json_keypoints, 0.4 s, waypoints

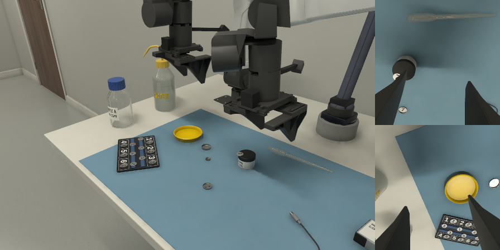R 263 -292 151, 2 -3 -100, 1 100 -3, 75. L 272 0 103, -4 5 -100, 0 100 5, 75. Camera 753 328 409, -53 -71 -46, -79 61 -3
{"right": {"points": [260.0, -288.8, 271.2, 262.4, -339.4, 152.5, 263.2, -244.4, 150.0]}, "left": {"points": [277.5, -6.3, 222.9, 272.3, 47.1, 105.6, 272.0, -47.8, 100.8]}}

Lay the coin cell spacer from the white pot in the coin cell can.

{"right": {"points": [261.4, -283.2, 270.7, 263.7, -327.9, 151.8, 264.4, -244.9, 149.7]}, "left": {"points": [274.6, -3.4, 220.8, 270.5, 39.4, 102.5, 271.0, -36.5, 99.5]}}
